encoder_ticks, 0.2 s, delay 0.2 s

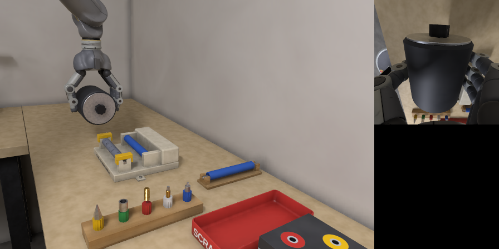R joints -2 43 -20 86 0 63 14, 666 -129 959, -1 0 -100, 58 -82 0, 102, tips 0 -63 176, 30 62 178, 0 62 178, -30 62 178. Torso joints 800. Base. Camera -195 -474 1175, 95 4 -30, 6 -100 5
2026,2543,1817,3031,2048,2761,2212,102,0,-63,176,30,62,178,0,62,178,-30,62,178,800,0,0,2048

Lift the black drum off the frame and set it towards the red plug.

1962,2615,1823,2893,2030,2836,2286,88,0,-38,175,30,48,178,0,48,178,-30,48,178,800,0,0,2048
